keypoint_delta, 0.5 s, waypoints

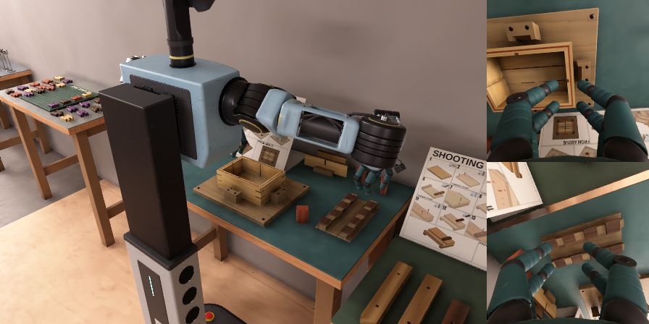R 367 655 993, -2 100 8, -85 2 -53, 43, tips 19 -30 131, 19 30 131, -19 30 131, -19 -30 131. L -63 641 1236, 1 100 0, -70 1 72, 26, tips 19 21 131, 19 -21 131, -19 -21 131, -19 21 131. Base. Camera 781, -2 49 87, 100 4 0

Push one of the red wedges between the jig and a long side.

R535513618463487554531506494t500500500i500500500m500500500r500500500 L371496597499499508496500493t500501500i500500500m500500500r500500500 B500500500
